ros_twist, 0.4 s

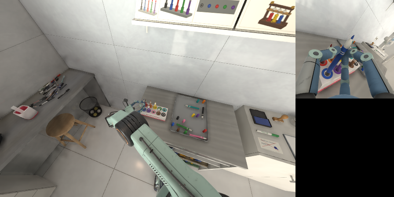R 440 395 158, 77 -63 -2, -63 -77 2, 7, tips 0 -19 146, 3 6 145, -8 5 143. Base. Camera 41 233 787, 58 19 -79, 31 -95 0

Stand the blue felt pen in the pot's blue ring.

twist: {linear: {x: 0.001, y: 0.000, z: -0.072}, angular: {x: 0.00, y: 0.02, z: 0.00}}
gripper: {position: 0.000}
thumb: {thumb_x: 0.000, thumb_y: 0.000, thumb_z: 0.000}
index: {index_x: 0.000, index_y: 0.000, index_z: 0.000}
middle: {middle_x: 0.000, middle_y: 0.000, middle_z: 0.000}
cmd_vel: {linear: {x: 0.000, y: 0.000}, angular: {z: 0.000}}
